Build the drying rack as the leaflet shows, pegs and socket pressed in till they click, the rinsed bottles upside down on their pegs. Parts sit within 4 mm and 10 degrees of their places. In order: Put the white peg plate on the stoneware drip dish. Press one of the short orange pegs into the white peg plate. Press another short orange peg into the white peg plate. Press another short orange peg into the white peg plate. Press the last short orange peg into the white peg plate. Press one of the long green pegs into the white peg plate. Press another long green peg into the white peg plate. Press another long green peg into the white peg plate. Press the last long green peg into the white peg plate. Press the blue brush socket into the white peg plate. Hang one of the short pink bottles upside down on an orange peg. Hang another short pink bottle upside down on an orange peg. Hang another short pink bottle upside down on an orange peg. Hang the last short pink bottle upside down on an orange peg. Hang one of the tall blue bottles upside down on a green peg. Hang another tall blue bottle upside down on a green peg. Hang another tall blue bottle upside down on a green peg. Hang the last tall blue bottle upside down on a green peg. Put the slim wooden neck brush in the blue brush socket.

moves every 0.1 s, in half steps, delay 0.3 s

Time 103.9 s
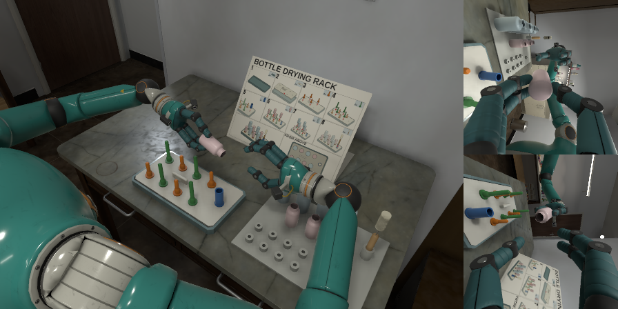C541 R513635400423520561487402515053t500464645i512535647m488535647e530640297 L480633419571532437521405475027t500523645i512479646m488480646e365633456

R536518488460510465500 L440502515538508536500
R534520488460510465500 L442502515538508536500
R534520490460510465500 L442502515538508536500
R534520490460510465500 L442502515536508536500
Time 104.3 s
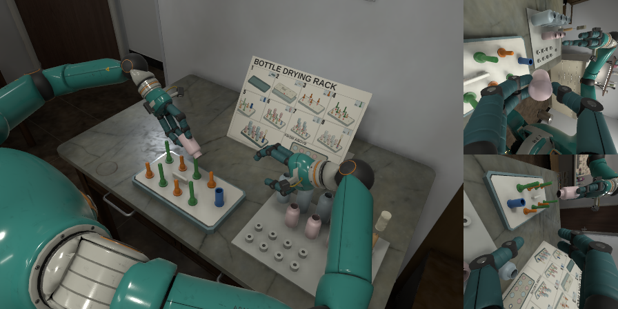C541 R522640398439557555464418545054t500464645i512535647m488535647e535624296 L466634422554566448542425448026t500523645i512479646m488480646e361614461

R532522490460508465500 L442504515536508536500e508442500
R532522490460508465500 L440506513538508536500
R532522492460510465500e507468550 L440504513538508536500
R532524492458510465500e503472548 L444506513536508534500
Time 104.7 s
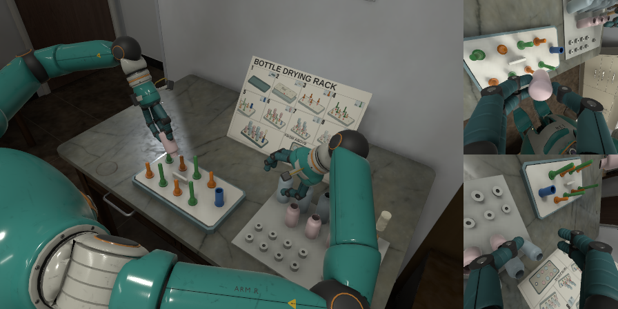C541 R529645395459582540451444566054t500464645i512535647m488535647e536616300 L454636426534588466553452430026t500523645i512479646m488480646e362604461

R534524490458510465500 L452518511532508530500
R530522492464510466500 L466530508524506522500
R518516494478506478500 L482546504512502512500
L492550500504500504500
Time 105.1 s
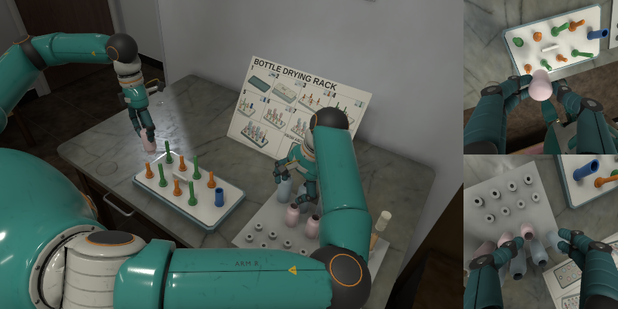C541 R538650392487598513446482582054t500464645i512535647m488535647e538610310 L440637430508599492556488418026t500523645i512479646m488480646e365594460

L498534498
hold
hold
hold
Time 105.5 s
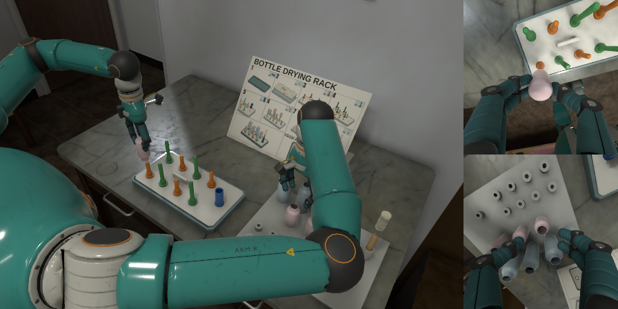C541 R542653391500600500448500586054t500464645i512535647m488535647e537609317 L436647431500600500555500417026t500523645i512479646m488480646e367596460

R500526502t500505500i500495500m500495500 L502512504502500498500
R500554502 L502528506502500496500
R500566502t500505500i500495500m500495500 L500540504
R498562500t500505500i500495500m500494500 L500546502
R500548500t500505500i500495500m500494500 L500542500
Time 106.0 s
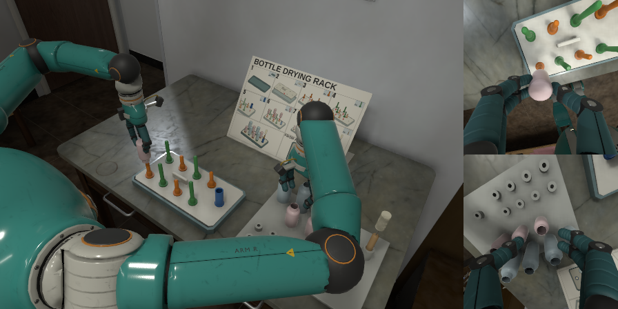C541 R541655391500600501448500585053t500465645i512535647m488535647e537610317 L436649431501600501555500417026t500523645i512479646m488480646e367597461

R500534500t500505500i500495500m500494500 L500534498
R500518500t500505500i500495500m500494500 L500528498
Rt500505500i500495500m500494500 L500524500
Rt500505500i500495500m500494500 L500514500
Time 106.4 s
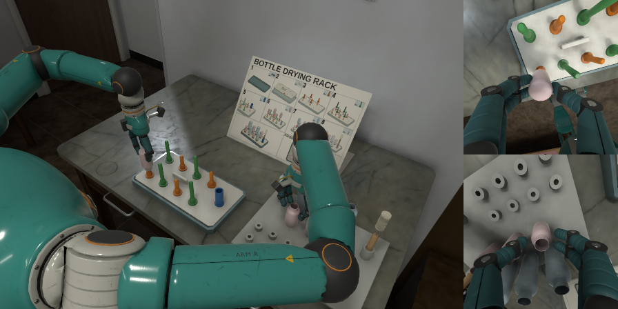C541 R541668392500600500448500585040t500471645i512528647m488528647e537616316 L437658431502600501555499417026t500523645i512479646m488480646e366602461

R500500498498500500500t500502500i500495500m500494500
Rt500503499i500498499m500497499
R500500500t500509497i500494498m500493497
R498494502502500502500t500515495i500491497m500490496 Lt500489497i500508498m500508498
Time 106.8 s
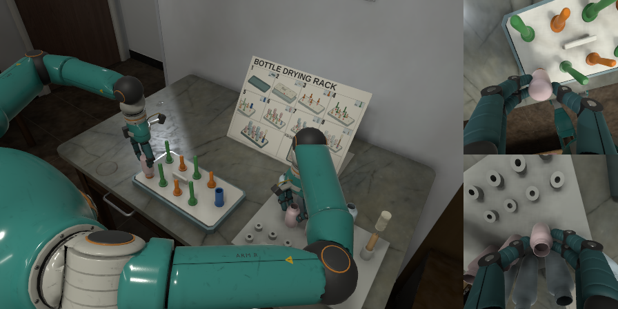C541 R541670392500600500448500585029t500476646i512523647m488522647e537616317 L437663431502600501555499417026t500523645i512479646m488480646e366605461

R490464506508498506500t500516494i500490497m500489496 Lt500496499i500503499m500503499
R480436508516496514500i500489497m500488496 Lt500501500i500499500m500499500
R470434512528492524500t500515495 Lt500502500i500498500m500498500
R464452514536490532500e501492450 L500494500t500503500i500497500m500497500
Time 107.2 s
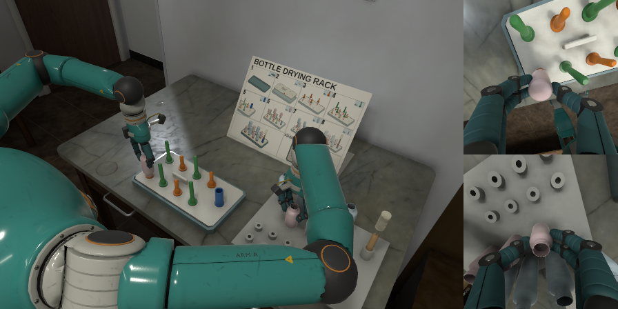C541 R541670392499600500448499585027t500477645i512522646m488520647e537616317 L437663431502600501555499417026t500523645i512479646m488480646e366605461

R460460517540490537500e499498448 L502466500t500504500i500496500m500496500
R456462519542490537500 L506438500498500498500t500511500i500488500m500487500
R456462519542490537500 L518438498488498488500t500509500m500489500
R456464519542490537500 L534450494476494476500
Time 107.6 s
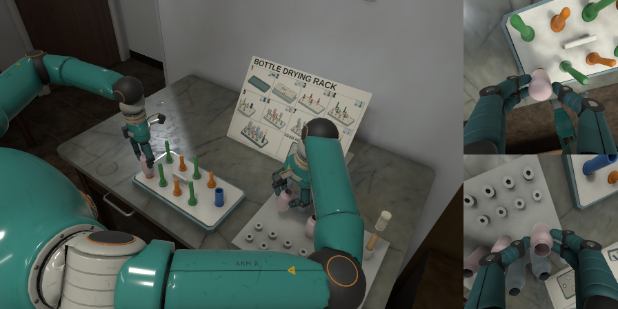C541 R533656395479595522446470578026t500478645i512522646m488520647e537613307 L437661431502600500555499417032t500526645i512477647m488477647e366603461

R456466519542492537500 L546464493466492470500e468506502
R456468519542490537500 L552474491462492466500
R456468519542490537500 L554478491462492464500
R454466521542490535500 L554478489462492464500
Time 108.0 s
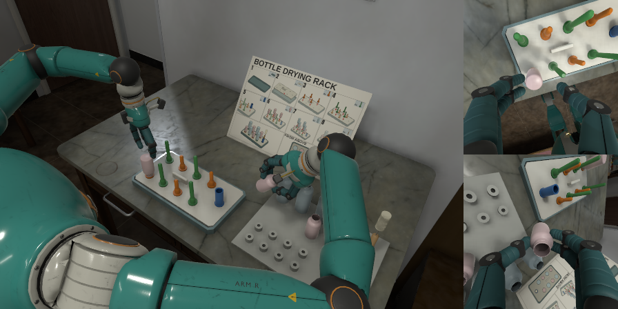C541 R522647399451574546455433559026t500478645i512522646m488520647e536619299 L442649430515598488556482419052t500535645i512466647m488466647e362601461

R452468521542490537500e480570504 L554480489462492462500
R452470521542490537500 L554480489462492462500
R454470523540490537500 L554480489462490464500
R456472521538492536500 L556482489462490464500
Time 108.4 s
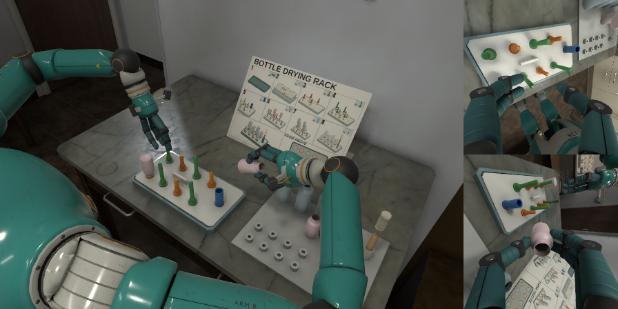C541 R513640403432544559471411534026t500478645i512522646m488520647e534629297 L453644427537586465553450431053t500535645i512465647m488465647e358607461

R474484512524496522500 L556482487462492464500
R492496504 L554482487462492462500
L554480487464490462500
L556482485462490464500
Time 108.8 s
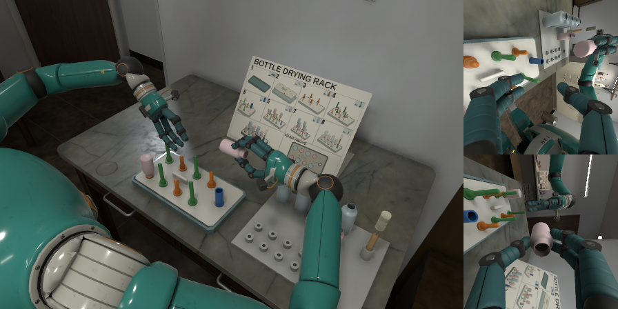C541 R502632408420504560497400503026t500478645i512522646m488520647e527647302 L467639424561559447538420454053t500535645i512465647m488465647e357619460

L558482485462490464500
L554484487464492466500
L532490492478494478500
hold
